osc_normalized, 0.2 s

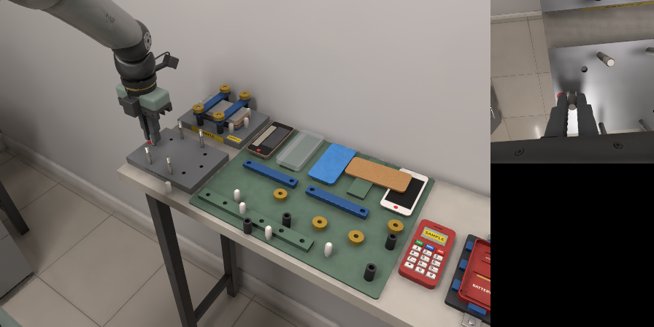R 564 119 896, 0 0 -100, 0 -100 0, 10. Base. Camera 98 -479 1439, 60 45 -66, 57 -82 -4

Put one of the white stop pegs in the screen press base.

[-0.002, 0.004, -0.035, 0.000, 0.000, 0.000, 0.99, 0.000, 0.000, 0.000]
